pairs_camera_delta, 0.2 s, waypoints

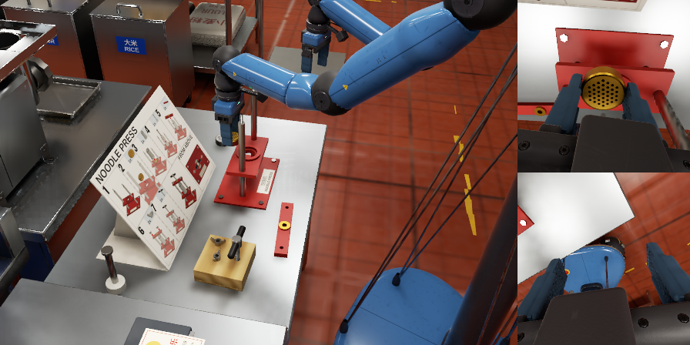R 170 -318 1558, -1 78 63, 54 -53 66, 94. L -75 -101 1403, 1 79 62, 33 -59 74, 49. Base. Camera 1698, 1 -77 -63

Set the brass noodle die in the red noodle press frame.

R: position x=+0 y=+0 z=+0 | L: position x=+32 y=+11 z=+23 rotation rx=+0.4 ry=-4.6 rz=-3.0 grip=-10 | base forward=+0 left=+0 turn_left=+0.0
